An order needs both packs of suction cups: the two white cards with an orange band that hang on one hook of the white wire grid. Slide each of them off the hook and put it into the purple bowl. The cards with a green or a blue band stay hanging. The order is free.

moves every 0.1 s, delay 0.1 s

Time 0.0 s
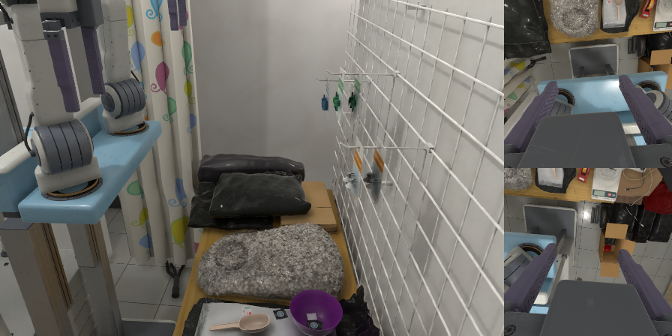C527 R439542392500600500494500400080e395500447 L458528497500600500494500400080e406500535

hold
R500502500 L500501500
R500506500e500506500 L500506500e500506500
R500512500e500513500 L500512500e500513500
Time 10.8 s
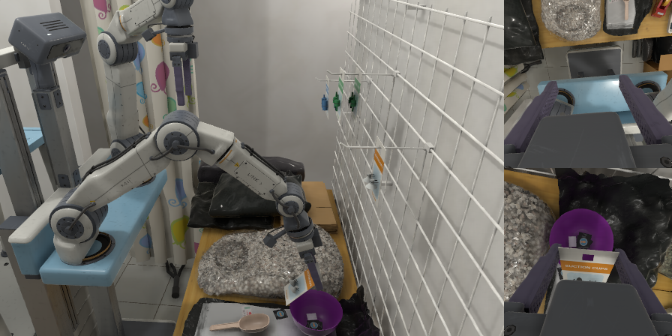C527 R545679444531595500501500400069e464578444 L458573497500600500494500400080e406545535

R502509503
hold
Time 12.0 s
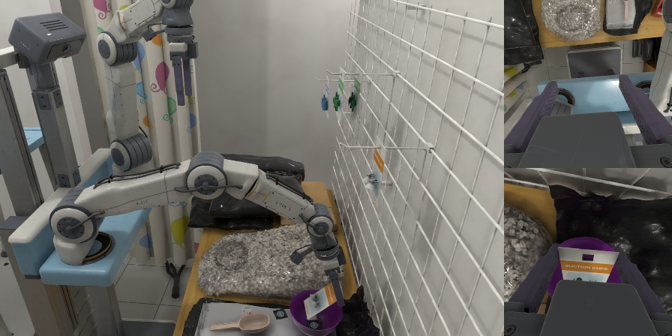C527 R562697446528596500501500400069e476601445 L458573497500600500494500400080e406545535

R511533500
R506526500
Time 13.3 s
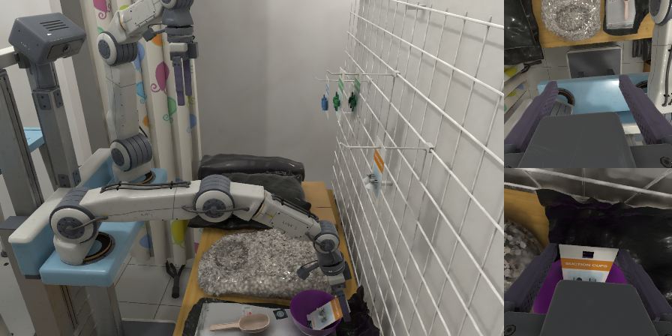C527 R565707446529596500501500400080e479616445 L458573497500600500494500400080e406545535

R481442494500500496500
R478437491500501494500
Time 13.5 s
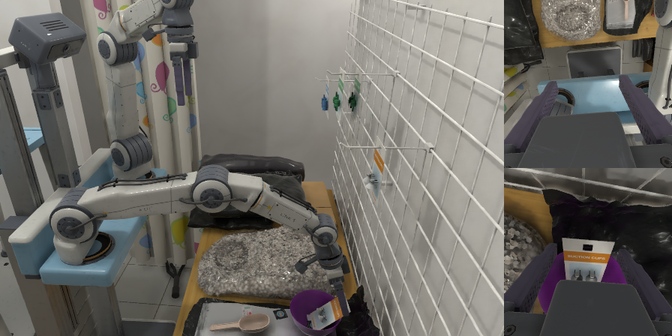C527 R563700446529596500501500400080e478608445 L458573497500600500494500400080e406545535

R476434488500501491500
R475433485500501490500
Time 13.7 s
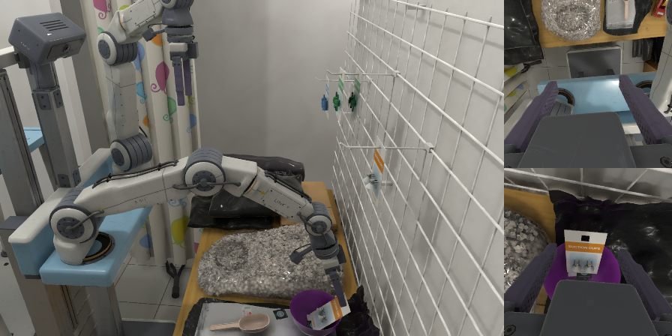C527 R560690445532595500501500400080e474596444 L458573497500600500494500400080e406545535

R474432483500501488500
R474432482500501488500
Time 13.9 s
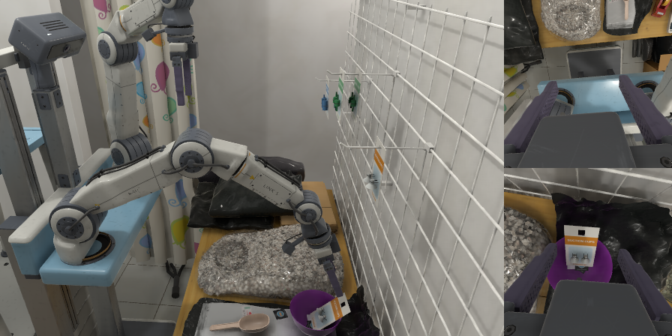C527 R556679442538593500500500400080e468584443 L458573497500600500494500400080e406545535

R474432481500501487500
R476431482499501487500
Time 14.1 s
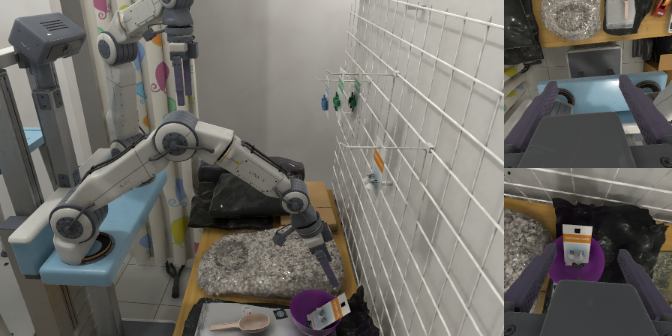C527 R552668439544590500500500400080e460573442 L458573497500600500494500400080e406545535

R477430482499501486500
R480429482499501486500
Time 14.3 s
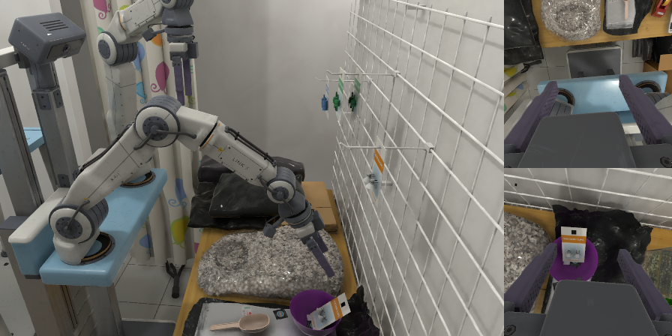C527 R548657436551586500499500400080e452565441 L458573497500600500494500400080e406545535

R482428482500501486500
R484428482500502486500
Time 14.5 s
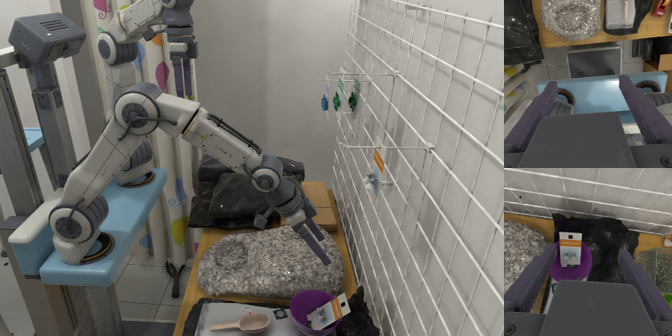C527 R545645434558581499499499400080e443558440 L458573497500600500494500400080e406545535

R486427483500502485500
R488427483499502485500
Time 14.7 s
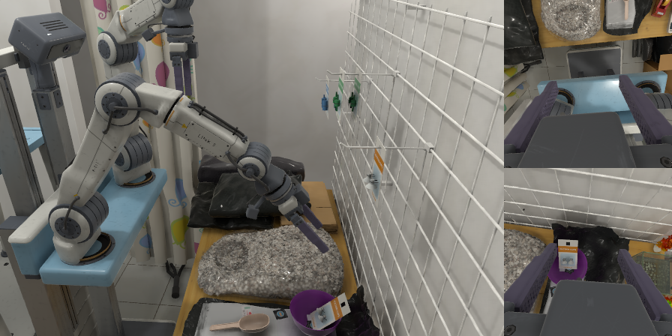C527 R542633431564577498498500400080e435554440 L458573497500600500494500400080e406545535

R491426484499501485500
R493426484499501485500
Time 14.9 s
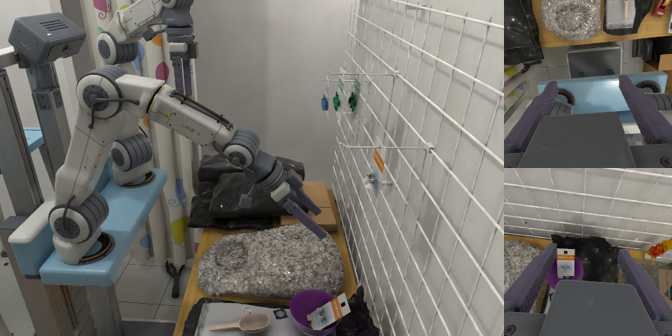C527 R540621428571571498497500400080e427550440 L458573497500600500494500400080e406545535

R495425485500501484500
R497425485500501484500
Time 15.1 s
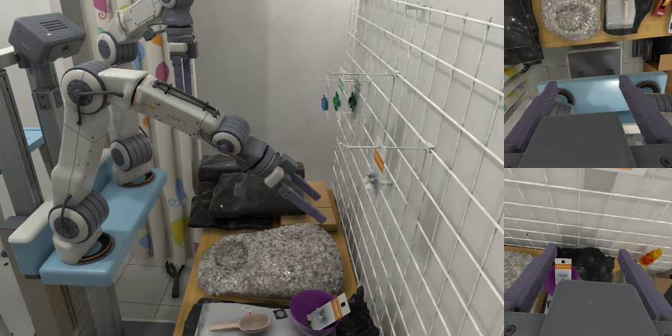C527 R539610425576565497496500400080e420548440 L458573497500600500494500400080e406545535

R499426486500501484500
R501430487499502485500
